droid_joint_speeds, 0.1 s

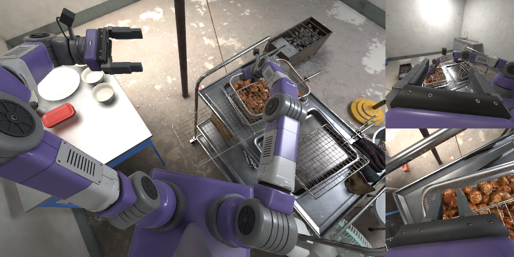R joints 5 77 -1 41 -1 36 143, 726 -143 114, 43 25 -87, 48 -88 -1, 33. L joints 39 3 7 105 63 96 54, 384 223 554, 27 -96 -7, -96 -26 -12, 94. Torso joints 380. Camera 28 11 927, 39 7 -92, 18 -98 0

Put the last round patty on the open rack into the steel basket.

[0.06, 0.22, 0.02, -0.22, 0.02, 0.00, -0.07, 0.68, 0.00, -0.01, 0.00, 0.01, 0.00, 0.00, 0.00, 0.00, 0.000]
